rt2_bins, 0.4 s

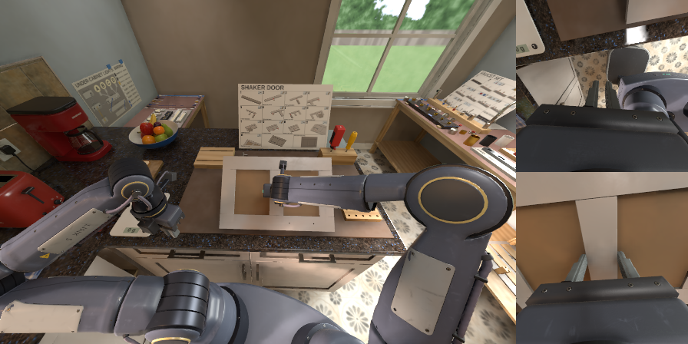R 495 76 1042, 57 15 -81, 25 -97 0, 57. L 202 329 1122, 0 -1 -100, 1 -100 1, 12. Base. Head 16 45. Camera 51 25 1597, 68 20 -71, 28 -96 0

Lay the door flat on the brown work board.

0 104 122 100 114 183 127 146 128 128 128 128 128 128 227 128 128 128 128 128
